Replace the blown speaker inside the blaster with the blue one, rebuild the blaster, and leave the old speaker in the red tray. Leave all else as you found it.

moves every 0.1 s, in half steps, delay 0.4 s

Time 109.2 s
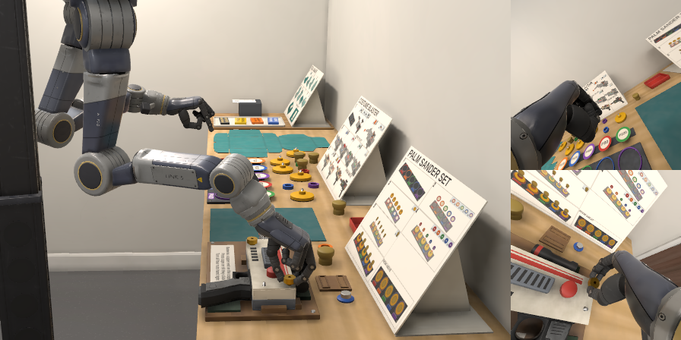C516 R519638545499600500600501508016t516531624i523561624m506563625r490541557l479540552e424593573 L469599712564576503424564496000t521456580i517452624m506456574r490460566l478461559e373587651

R500496500500380500500
R500498500500380500500
R502498502500380502500
R502496502500406502500
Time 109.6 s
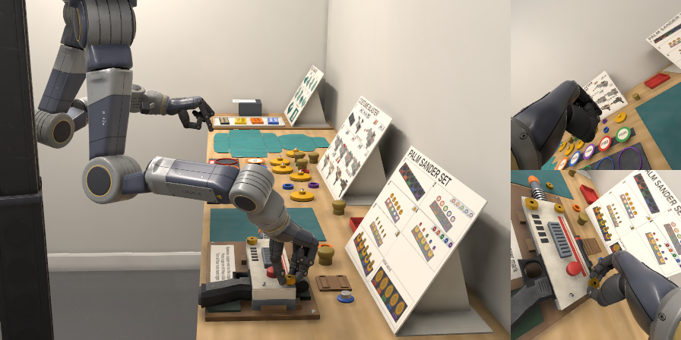C516 R519638545500600500558500581016t516530624i523561624m506562625r490542556l478541551e436590549 L469599712564576503424564496000t521456580i517452624m506456574r490460566l478461559e373587651

R502496502500454502500
hold
Rt497517494i499495499r500501500
R498498502500500500500
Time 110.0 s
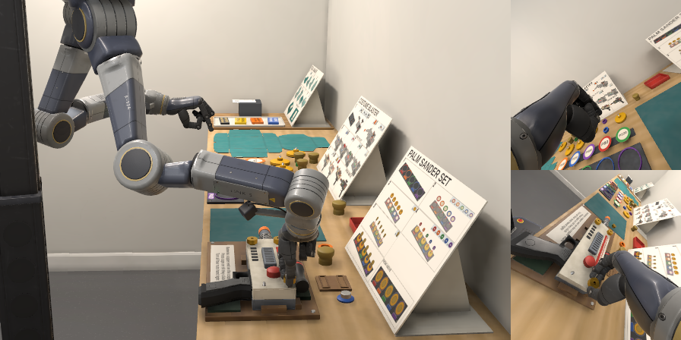C516 R519638545500600500480500598016t516531624i523561624m506562625r490542556l478541551e455578535 L469599712564576503424564496000t521456580i517452624m506456574r490460566l478461559e373587651

hold
hold
R500500504498550502500t498508497i499497499m500496498
R500500504498600502500t500499500i500499500m500499500e412550534
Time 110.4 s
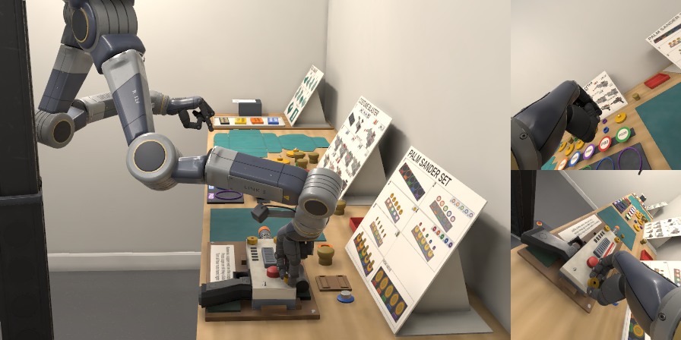C516 R519638545500600501475499597016t516531624i524561625m506563625r490543556l478541551e456577534 L469599712564576503424564496000t521456580i517452624m506456574r490460566l478461559e373587651

R498500504500618500500t500499500i500502500m500501500
R498500502498620500500t500498500i500503500m500503500
R498500502498620502500t500498500i500504500m500505500
R496500502500620502500t501497500i500505500m500506500r500499502l500499501
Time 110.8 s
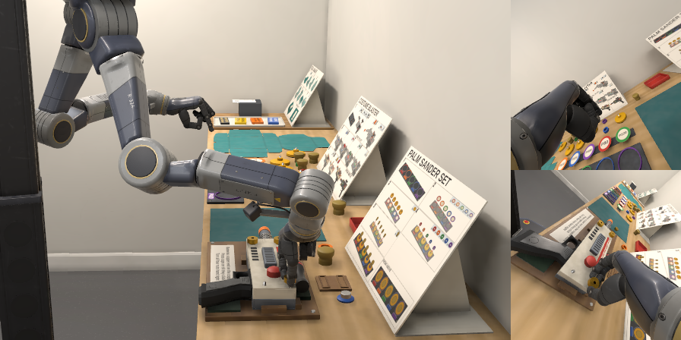C516 R519638545500600500511500599018t516530624i524562625m506563625r490543556l478541551e447582538 L469599712564577503424564496000t521456580i517452624m506456574r490460566l478461559e373587651

R496500502500618500500t501497500r500500504l501497503
R496500500498614500500i500503500r500499504l501498505
R496498502498602500500t500499500r500498507
R496498500498590500500
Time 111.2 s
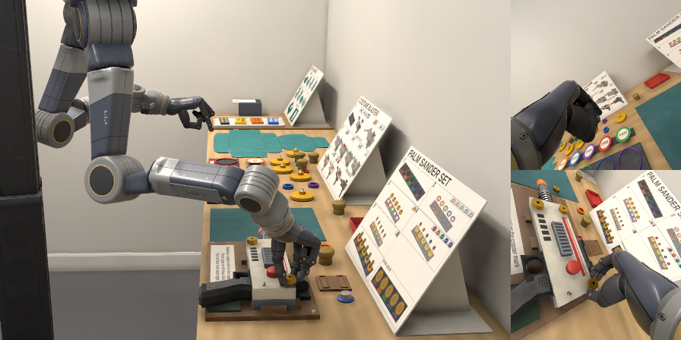C516 R519638545500600501590500544027t515525624i524567625m506568625r490542557l478541551e430592559 L469599712564577504424564496000t521456580i517452624m506456574r490460566l478461559e373587651

R498500500500582500500t499503500i500499500m500498500r500499505l500500504
R498500500500578500500t499505500i500497500m500496500
R498500502498576502500l500500503
R498500502498576502500t500504500i500497500m500496500
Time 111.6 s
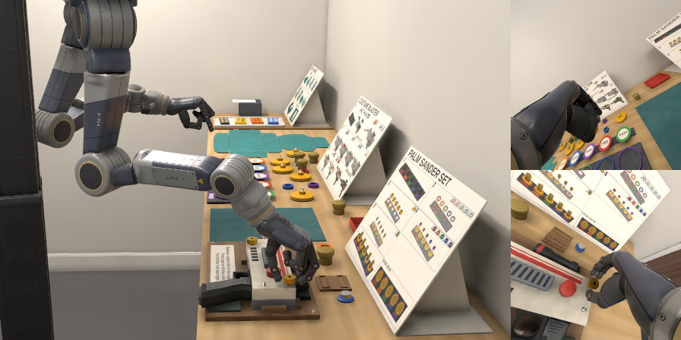C516 R519638545500600501596500473030t515524624i524569625m506569625r490540564l479539556e422593576 L469600713564576503424564496000t521456580i517452624m506456574r490460566l478461559e373587651

R500498498498554500500t500504500i500497500m500496500
R498498498498530498500
R498500500500540500500t500499500i500499501m501500500
R498500500502566502500t501506498i500499500m500498499r500500499l500500499e558496424
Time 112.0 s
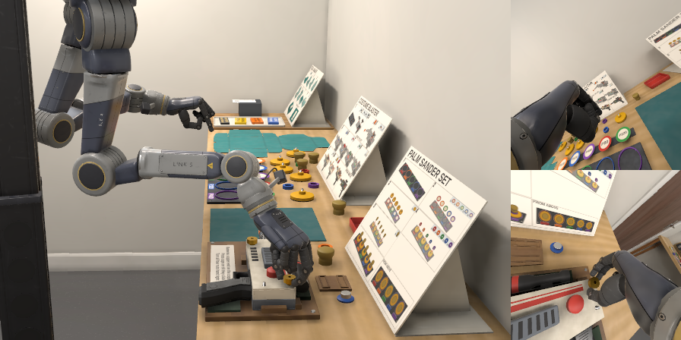C516 R519638546499600501571501430022t515529624i524566625m506566625r490540566l479539559e422593573 L469600712564577503424564496000t521456580i517452624m506456574r490460566l478461559e373587651

R498500500500586500500t502513496i499496499m500493497r500500497l501500497
R496500498500602500500t502519494i499493497m499489496
R500498500500582500500i498492497m500492497r500500497
R500498500500498502500t502518494i499491497r500500497l501500497
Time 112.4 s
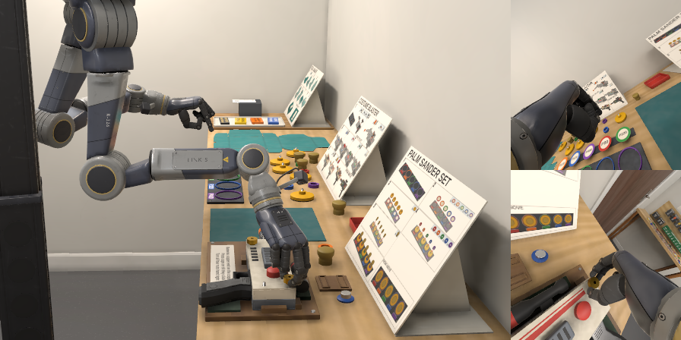C516 R519638545500600500534501406019t515531624i524564625m506565625r490541566l479539559e429593563 L469600712564576503424564496000t521456580i517452624m506456574r490460566l478461559e373587651

R496498498502422502500m500492497
R496498500502402500500i499492498r500500497
R498498500502408498500r500500497l500500498
R500498502500414498500
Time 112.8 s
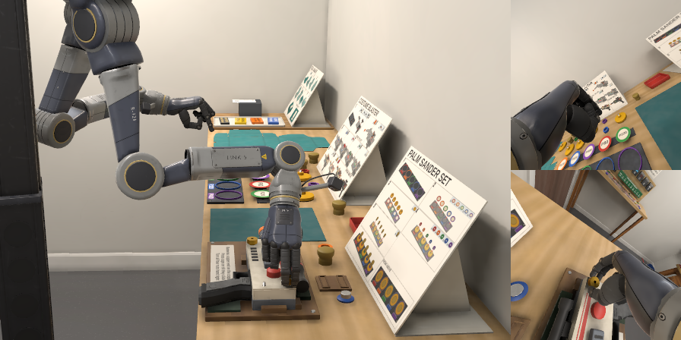C516 R519638545499600500509500400016t514532624i524563624m506563625r490540562l479539555e442590556 L469600712564577503424564496000t521456580i517452624m506456574r490460566l478461559e373587651

R500498500498418498500r500501497l500501498
R500498500500420498500
R500498500500422496500
R500498500500422496500t501517494r499501499l500501499
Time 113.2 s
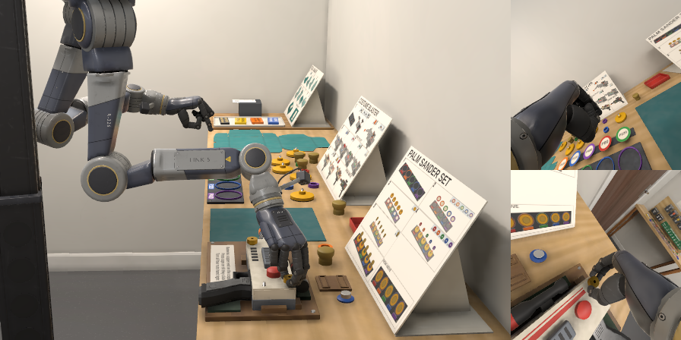C516 R519638545498600501569502428016t516533623i524564625m506563625r491540559l479539553e424593570 L469599712564576503424564496000t521456580i517452624m506456574r490460566l478461559e373587651

R500498500500422498500
R500498500500416500500
R500498500500406500500r500501499l500501499
R500498500500394498500
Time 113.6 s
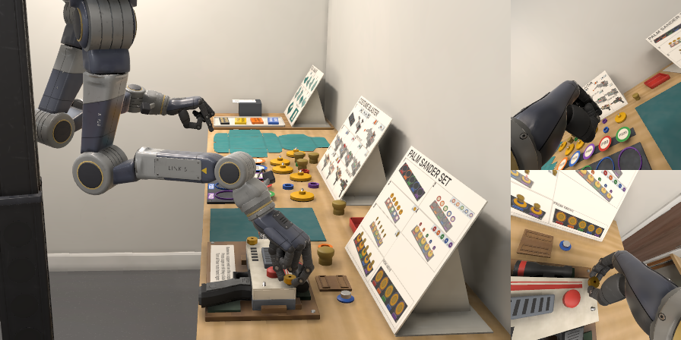C516 R519638545499600500596501472016t515532623i524563625m506563625r490541557l479540552e421593577 L469599712564576503424564496000t521456580i517452624m506456574r490460566l478461559e373587651

R500498502502386498500e552486388
R500498502502382500500
R500496502500382502500
R500496504500380500500
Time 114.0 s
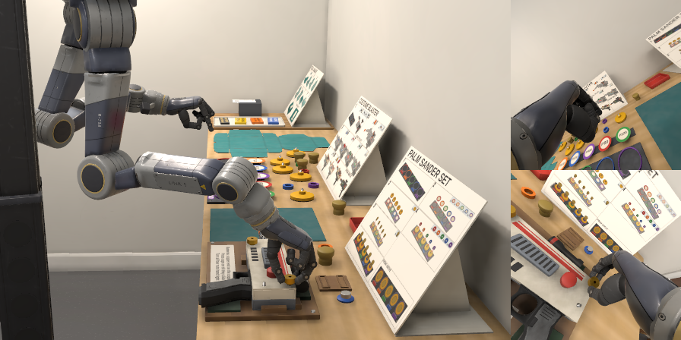C516 R519638545500600499586500551016t515531624i524563625m506562625r490542556l478542551e428593565 L469599712564576503424564496000t521456580i517452624m506456574r490460566l478461559e373587651

R500494504502380500500e598434414
R500492504502392502500
R498488502500436502500t501519494m500495498r500501500
R496486502
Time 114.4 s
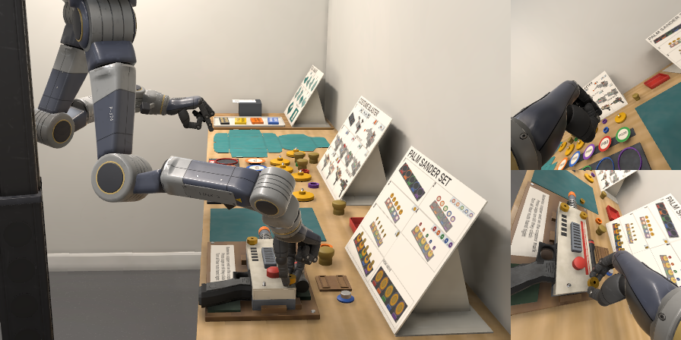C516 R519638545500600499525501597016t515531624i524562625m506562625r490542556l478542550e444585541 L469599712564576503424564496000t521456580i517452624m506456574r490460566l478461559e373587651

R494484500
R494486500500500500500t500517494i498491497m500492497
R496492500
hold
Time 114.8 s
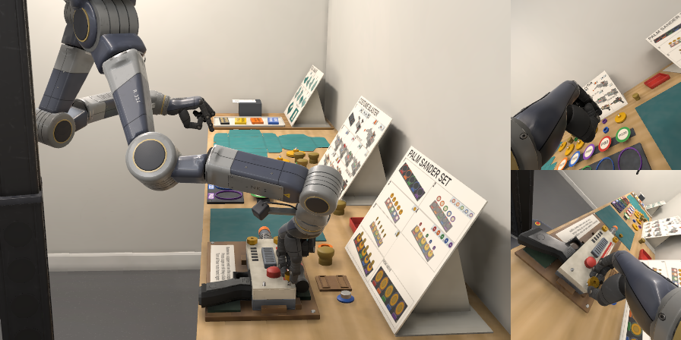C516 R520636545500600500475500597016t515532623i524564625m506563625r490543556l478542550e456576533 L469600712564577503424564496000t521456580i517452624m506456574r490460566l478461559e373587651

hold
hold
hold
hold
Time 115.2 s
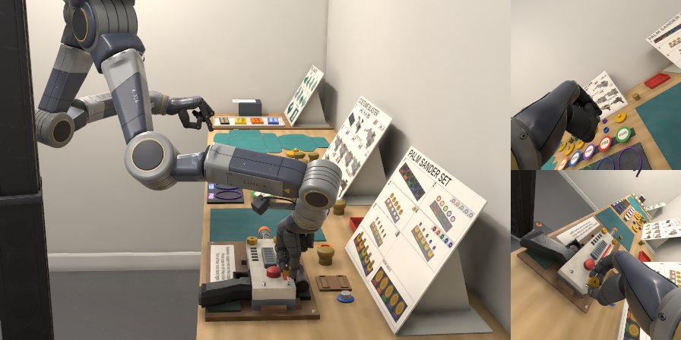C516 R519634545500600500475500597016t514533623i524564625m506564625r490543556l478542550e456576533 L469599712564576503424564496000t521456580i517452624m506456574r490460566l478461559e372587650

hold
R498498500
hold
hold
hold
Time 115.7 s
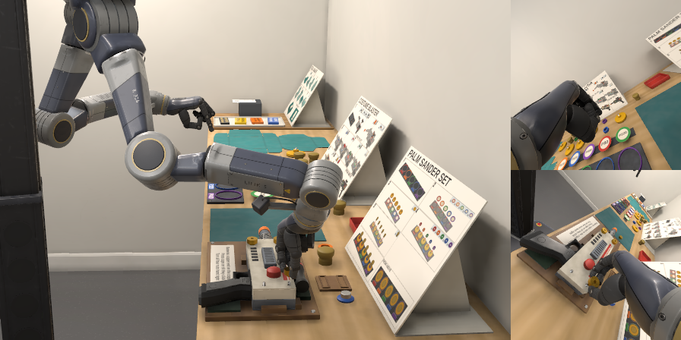C516 R519634545500600500475500597016t514533623i524564625m506564625r490543556l478542550e456576533 L469599712564576503424564496000t521456580i517452624m506456574r490460566l478461559e372587650

hold
hold
R496496502t502516495
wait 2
R498496504
R500486516500502500500
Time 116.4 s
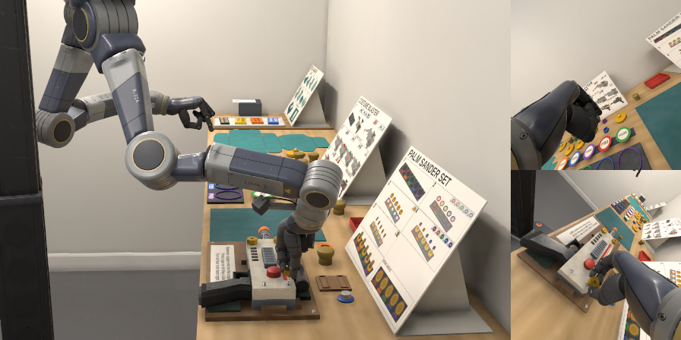C516 R519634545500600500475500597016t514533623i524564625m506564625r490543556l478542550e456576533 L469599712564577503424564496000t521456580i517452624m506456574r490460566l478461559e372587650

R504474536500504500500t502514495i499492497m500493497
R508480570500510500500t502514496i499493498
R512490598500514500500t502513496m500494498
R514496612500518500500t501513496
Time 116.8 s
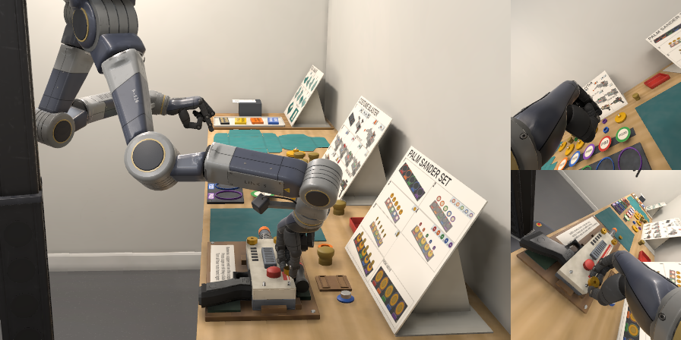C516 R519632548500600500476500597016t514532624i524564625m506563625r490543556l478542550e456577533 L469599712564577503424564496000t521456580i517452624m506456574r490460566l478461559e372587651

R516498616500520500500e498518534
R516498616500522498500e500516532
R516498614500524498500e500514534
R514498614502526500500e504512534
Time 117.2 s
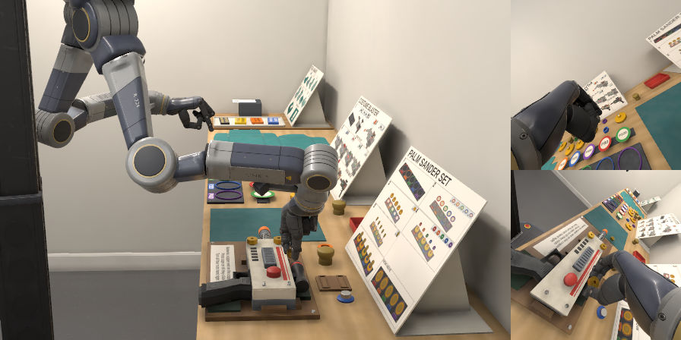C516 R522630566499600500485500599017t515532624i524564625m507563625r490543556l478542550e455581540 L469599712564577503424564496000t521456580i517452624m506456574r490460566l478461559e372587651

R514498614502526500500
R516498614500526498500t501512497i498493498
R518500614500526498500
R516500614500526498500
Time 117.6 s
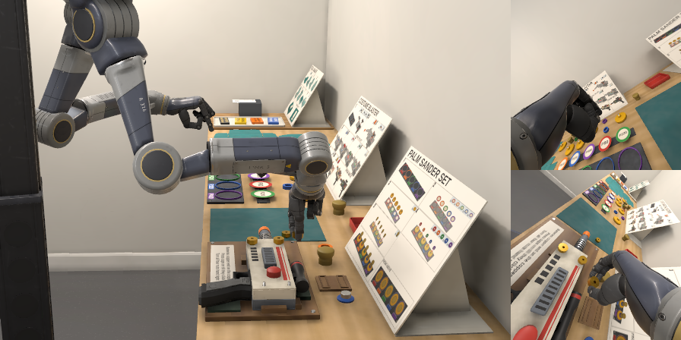C516 R526630591499600500503500600017t515532624i524564625m507564625r490543556l478542550e456584547 L469599712564576503424564496000t521456580i517452624m506456574r490460566l478461559e372587650

R516502614500526498500
R516512612502524498500
R516528606502522498500
R514550592500520498500
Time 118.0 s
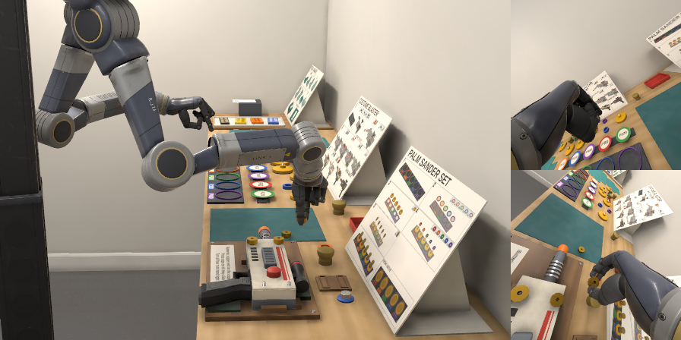C516 R530630619499600499525501597017t515532624i523564625m507563625r490543556l478542550e460584555 L469599712564577503424564496000t521456580i517452624m506456574r490460566l478461559e372587650

R510568572500516498500
R506572542500512496500
R504564516502508496500e508496520
R502546502502506498500
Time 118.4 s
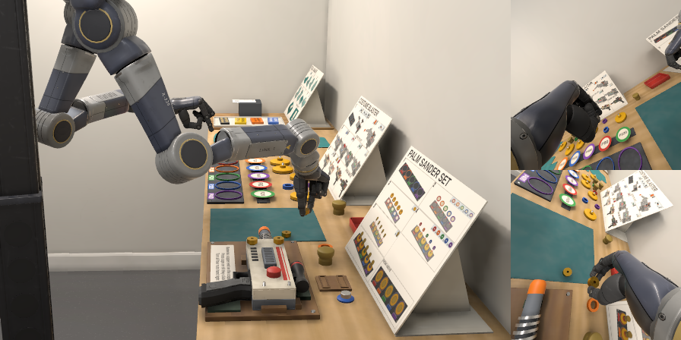C516 R533637639499600500538501592017t515532624i523564625m507563625r490543556l478542550e467582565 L469599712564577503424564496000t521456580i517452624m506456574r490460566l478461559e372587650

R500528496
R500514496
Rt500509497i499495498m500496498
Rt500503499i500498499m500499499
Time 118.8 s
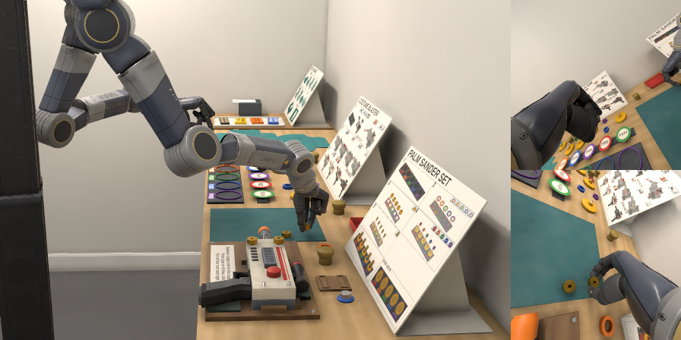C516 R534651646499600500545500589017t515532624i523564625m507563625r490543556l478542550e469581571 L469599712564576503424564496000t521456580i517452624m506456574r490460566l478461559e372587650

R498498498t500499500i500501500m500501500
Rt500498500i500502500m500502500
Rt500497500i500504500m500503500
Rt500496500i500504500m500504500
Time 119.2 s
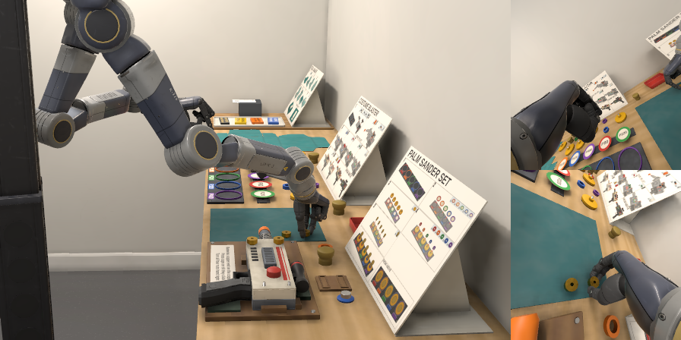C516 R535652645500600500545500589018t514531624i523564625m507564625r490543556l478542550e469581571 L469600712564577503424564496000t521456580i517452624m506456574r490460566l478461559e372587650

Rt500494500i500505500m500505500r500498503l501498502
Ri500503500m500504500r500497504l500498505
Rt501497500r500498506l500499504
Rr500499503l500499506
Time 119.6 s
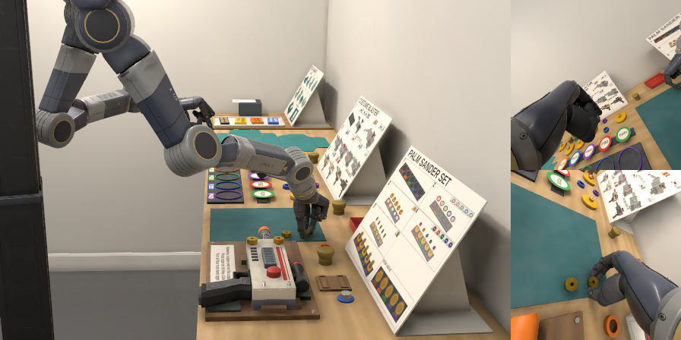C516 R535652645500600500545500589024t514528624i524568625m507567625r490543556l478542550e469581571 L469600712564576503424564496000t521456580i517452624m506456574r490460566l478461559e372587650

Rr500500502
Rt500499500r500500502l501499504
hold
Rr500500502
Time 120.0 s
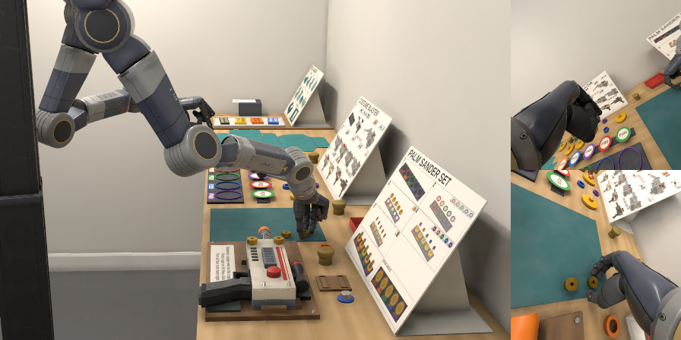C516 R535652645500600500545500589032t515524624i524571625m507571625r490540561l478540555e469581571 L469600712564576503424564496000t521456580i517452624m506456574r490460566l478461559e372587650

Rr500500502
R498498500r500500502
R498490500r500500502
R498482500t500501500i500499500m500499500
R498476498500502500500t500504499m500498499
R498472498500508500500t500501500m500499500
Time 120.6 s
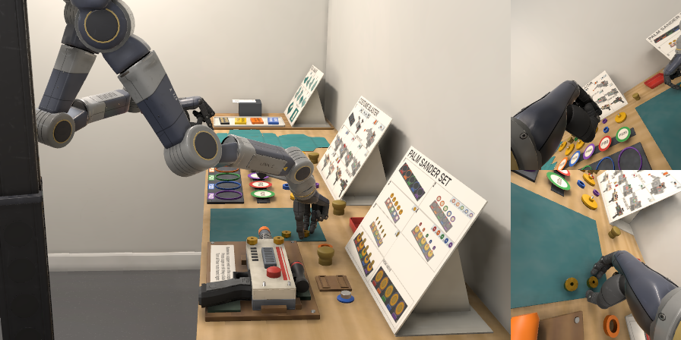C516 R535652645500600500545500589033t515523624i524571625m507571625r490540565l479539559e469581571 L469600712564576503424564496000t521456580i517452624m506456574r490460566l478461559e372587650

R494456494500528500500t500504499m500498499
R490440486498550500500t501508499i500497500m500496499r500500497l500501498
R486436472498570500500t500499501i500500501m500501501r499500500l500501500
R482442462500582500500m500502501r500500501l500500501
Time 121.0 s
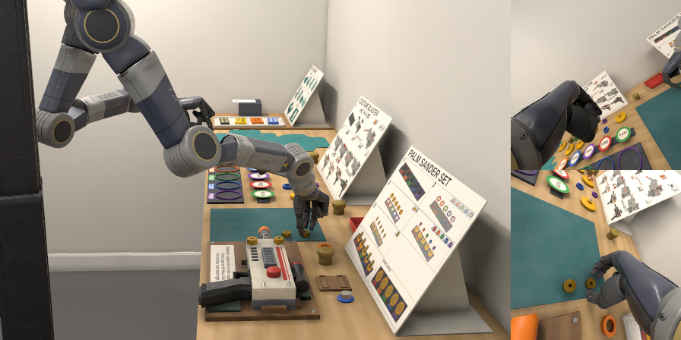C516 R535648645500600500547500588030t515525624i524570625m507569625r490540566l479539559e468582570 L469600712564576503424564496000t521456580i517452624m506456574r490460566l478461559e372587650

R480456454500586500500r500500502
R480470448500586500500
R478482446498584500500t500499500
R478488446498584500500
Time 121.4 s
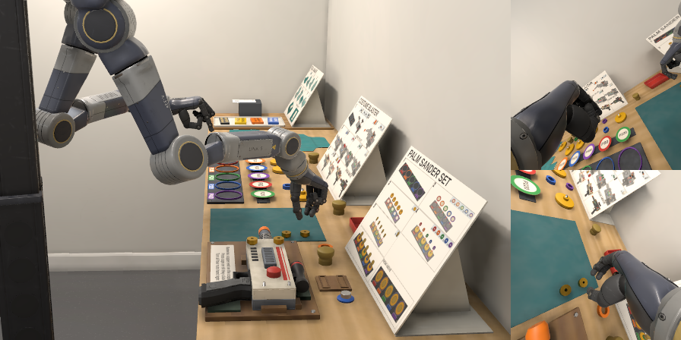C516 R533636641500600500578500562026t515528624i524569625m507568625r490540565l479540559e457588568 L469599712564576503424564496000t521456580i517452624m506456574r490460566l478461559e372587650

R476492448498586500500
R476496448498586502500
R476500446498584502500
R474500444498584500500e522492514
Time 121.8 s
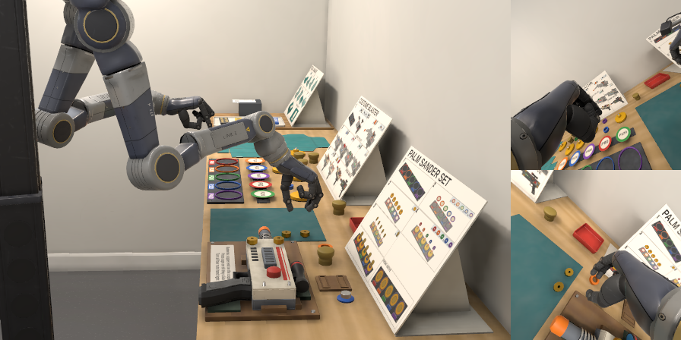C516 R528630628500600501600500495031t515524625i524570626m507570625r490540566l479539560e449591571 L469600712564577503424564496000t521456580i517452624m506456574r490460566l478461559e372587651

R472500440498586502500
R472500436500584502500
R470504436500578502500
R472506438498568502500
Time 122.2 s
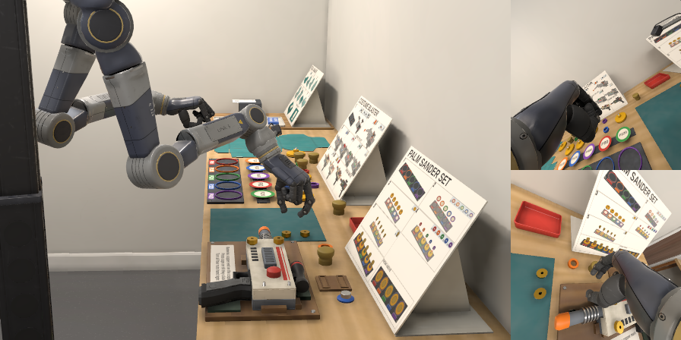C516 R523629617501600501577500436031t515524625i524570626m507570625r490540566l479539560e451590574 L469600713564576503424564496000t521456580i517452624m506456574r490460566l478461559e373587651

R478510454498548502500
R486514474500526502500
R494510490500510502500
hold
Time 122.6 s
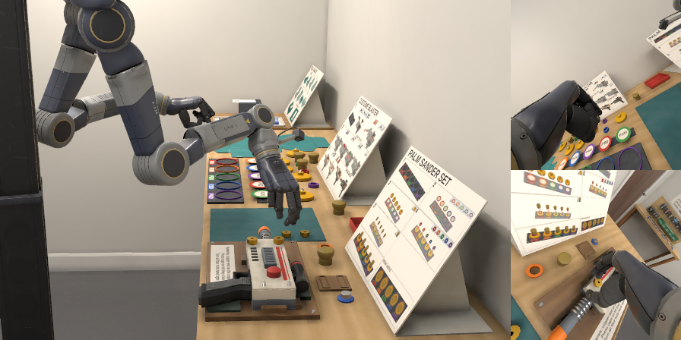C516 R518630605501600501534500406031t515524625i524570626m507570625r490540566l479539560e452589576 L469600712564576503424564496000t521456580i517452624m506456574r490460566l478461559e372587650

R498500500
hold
hold
hold
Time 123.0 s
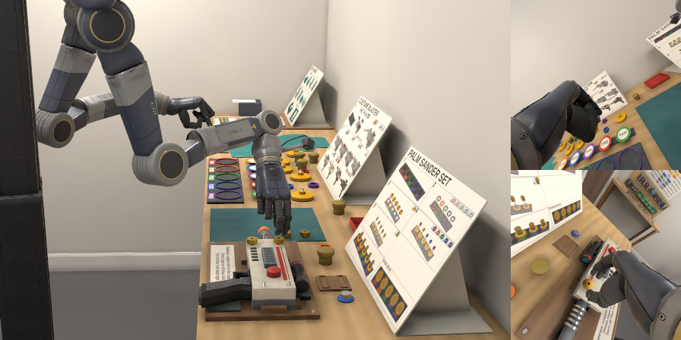C516 R516632600500600500517500401031t515524625i524570626m507570625r490540566l479539560e452589576 L469600712564576503424564496000t521456580i517452624m506456574r490460566l478461559e372587650

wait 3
R498498498
R498500498500502500500
R498508496
R498516496
R498520496
R498520496
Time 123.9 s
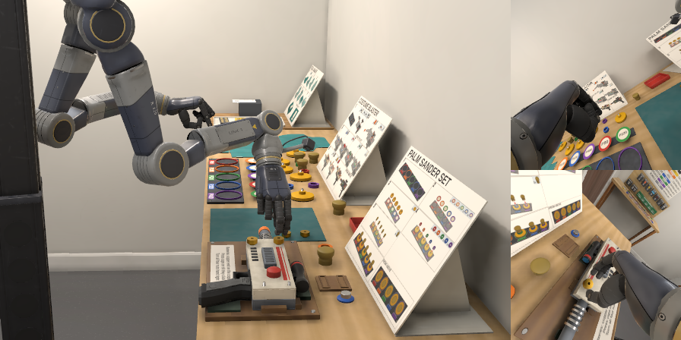C516 R516632600500600500517500401031t515524625i524570626m507570625r490540566l479539560e452589576 L469600712564576503424564496000t521456580i517452624m506456574r490460566l478461559e372587650

R498520496
R498518498t500505500i500495500m500496500
Rt500506500i500494500m500495500
Ri500493500m500495500
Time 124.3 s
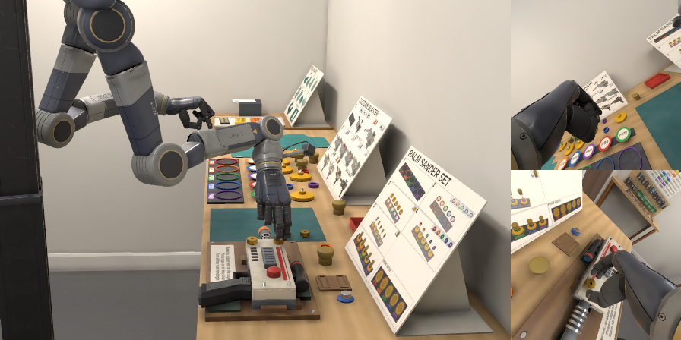C516 R516636599500600500516500401031t515524625i524570626m507570625r490540566l479539560e451590576 L469600712564576503424564496000t521456580i517452624m506456574r490460566l478461559e372587650

Rt500504500m500495500
R498500498t500505498i500497499m500498499r500500499l500500499
Rt501514495i499493497m499495497r500500497l500500498
R498500498500492500500t502522492i498489496m499492496l501500497
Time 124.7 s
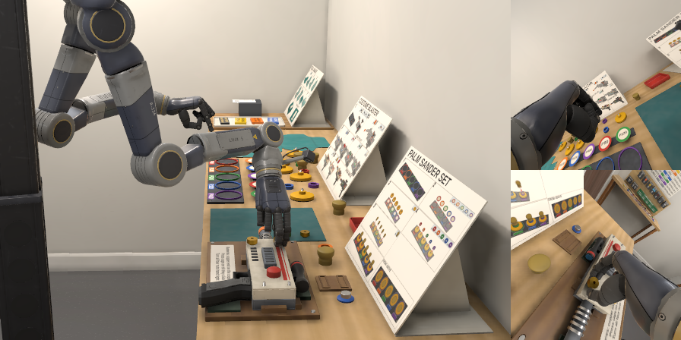C516 R516639599500600500516500401021t515529625i524564626m507565625r490540566l479539560e451590576 L469600712564576503424564496000t521456580i517452624m506456574r490460566l478461559e372587650

R500498498500450500500r500500497
R500498498500406500500t502518494i499491497m500495498r500500497l501501497
R496498498500388500500t502515496i499492498m500496499r500500497
R496498498500388498500t502519494i499490497m500495498r500500497l500500498
R498498500500396498500t502521492i498488496m500493497r500500497l500500498
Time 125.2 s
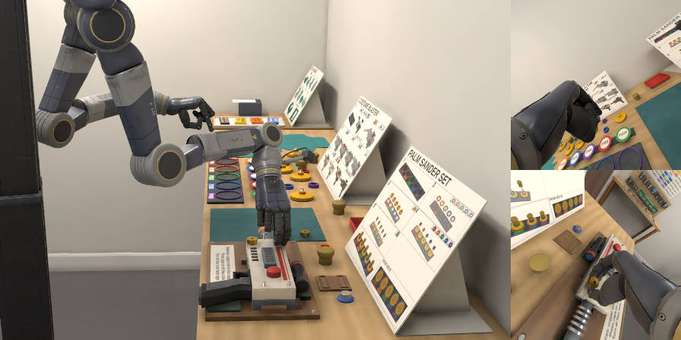C516 R516639599499600500532500405016t515531624i523563625m506562624r490540563l479539557e447591574 L469600713564577503424564496000t521456580i517452624m506456574r490460566l478461559e372587650

R498498500500408498500t501520493l500500498
R500498500502414500500t501522492i498486495m500491497r500501497l500501498
R500498500502418500500l500501498
R500498500500422498500
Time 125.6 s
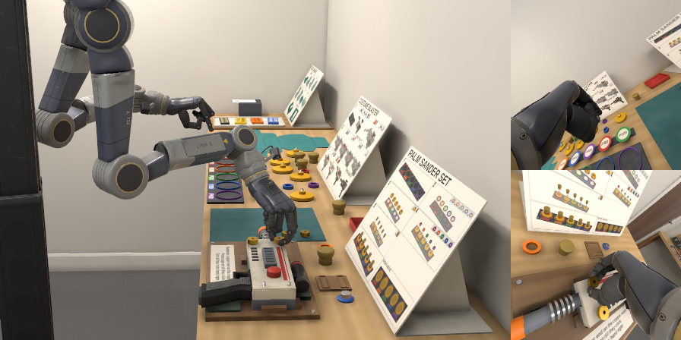C516 R515639599499600500587501451016t516532624i524564625m506563624r490540560l479540555e424593569 L469599712564576503424564496000t521456580i517452624m506456574r490460566l478461559e372587650

R500498500500424498500t503521493i497487496r499501499l500501499
R500498500500420498500
R500498500500416498500t502520493i498488496m500493497r499501499l500501499
R498498500500410500500t501518494i499489497m500495498r500501499
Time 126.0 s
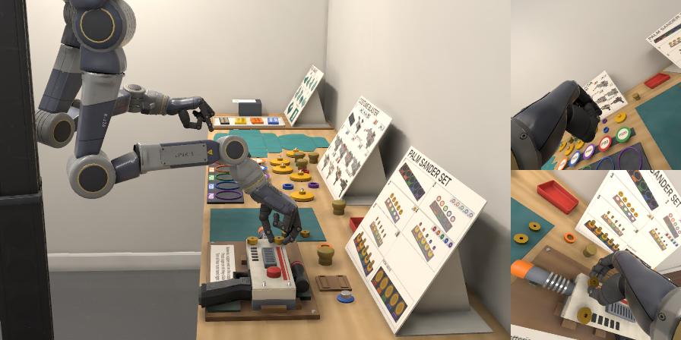C516 R515639599499600500598501519016t515532624i525563625m506562624r491541557l479541552e416592571 L469599712564576503424564496000t521456580i517452624m506456574r490460566l478461559e373587651

R498500500500396500500t501517495i499490497m500496499r500502499
R498500500502386500500t501515495i498491497
R498498502502380502500t501514496i498492497m500497499
R498498502500380502500t500509497i499494498m500498499e622476472
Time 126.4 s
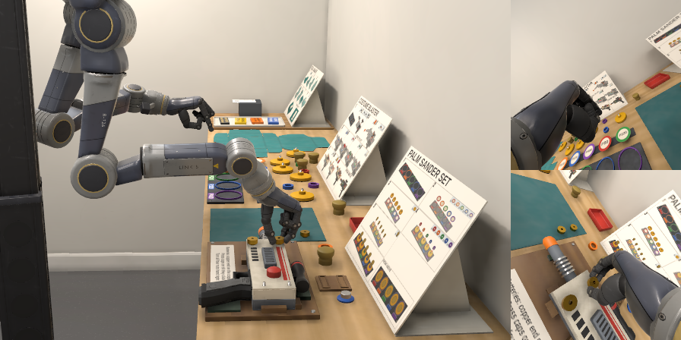C516 R516639599500600499575501567016t515531624i524563625m506562624r490542556l478542551e424593571 L469599712564576503424564496000t521456580i517452624m506456574r490460566l478461559e373587651

R498498502498380502500t500503500i500499500m500499500r500499500
R496498500500410502500t499500500i501501500m500502500
R496498500500498500500t499498500i500502500m500503500
R494500500498580500500t499497500i500503500m500504500
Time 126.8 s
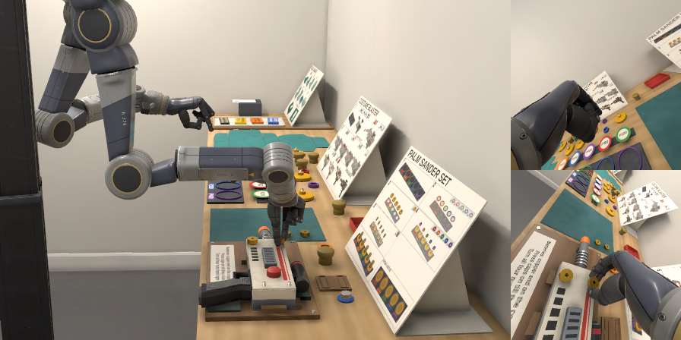C516 R516639599500600500499500600017t516530624i524562625m506562625r490543556l478542551e448591567 L469599712564576503424564496000t521456580i517452624m506456574r490460566l478461559e373587651

R492500498500614502500t500495499i500506500m500506500r500500501l500500501
R494498496500618502500t501495500i500505500r500499504l500498504
R498500498498620500500l500499503
R500500500498616500500t500499500i499501500m500502501r500498507l501498505
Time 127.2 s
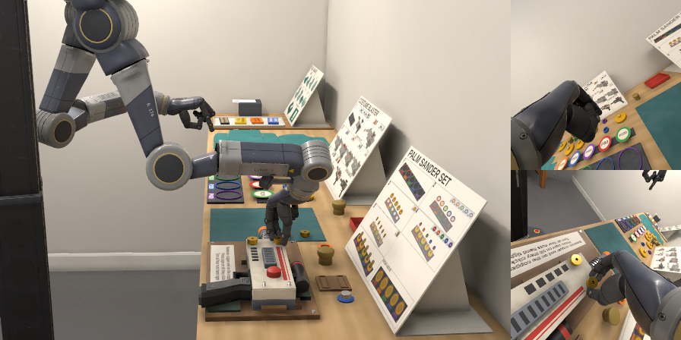C516 R516639599500600500479500598022t515527625i524565625m506564625r490542556l478542551e450590566 L469600712564577503424564496000t521456580i517452624m506456574r490460566l478461559e372587650

R498500500500602498500r500500504l500500503
R498500500500590498500r500500504l500500503
R498500502500584498500r500500502l500500502
R498498502498580500500r500500502
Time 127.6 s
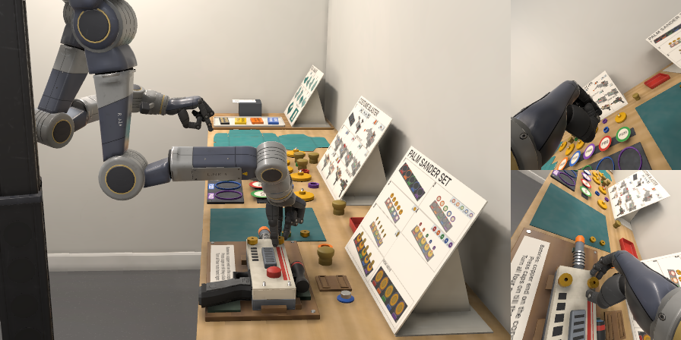C516 R515639599499600500563501578032t515523624i524570625m506569625r490541560l478540555e426593571 L469599712564576503424564496000t521456580i517452624m506456574r490460566l478461559e373587651

R498498502498576500500
R498500502498578500500r500500502l501500501
R498500502500580500500r500499501
R500498500500584498500
